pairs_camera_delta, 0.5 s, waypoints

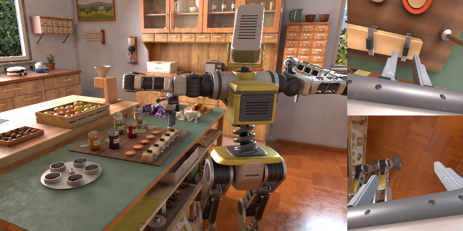R 636 -88 1500, -1 96 28, 99 -2 11, 110. L -6 46 1527, -1 96 27, 35 -25 90, 28. Base. Camera 555, 1 -96 -28

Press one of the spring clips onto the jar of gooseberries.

L: position x=-1 y=+26 z=+9 rotation rx=+0.1 ry=-1.0 rz=-0.3 | base forward=+0 left=+0 turn_left=+0.0
